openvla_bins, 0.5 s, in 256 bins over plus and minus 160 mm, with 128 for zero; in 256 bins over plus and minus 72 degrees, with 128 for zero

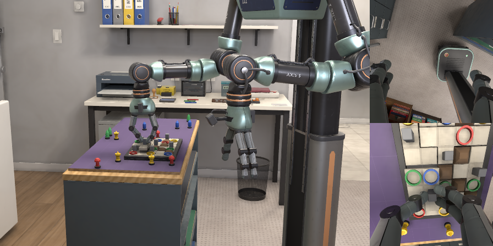R -143 54 1625, 5 98 20, 100 -3 -9, 8, tips 0 -13 146, 12 12 147, -12 13 147. L 128 100 1133, -1 98 21, -30 -20 93, 126, tips 0 75 145, 12 -74 147, -12 -74 147. Base. Camera 464, 1 -98 -21

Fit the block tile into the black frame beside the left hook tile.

128 128 129 128 128 128 0 128 128 128 128 128 128 128 128 128 128 128 128 128 128 128 255 128 128 128 128 128 128 128 128 128 128 128 128
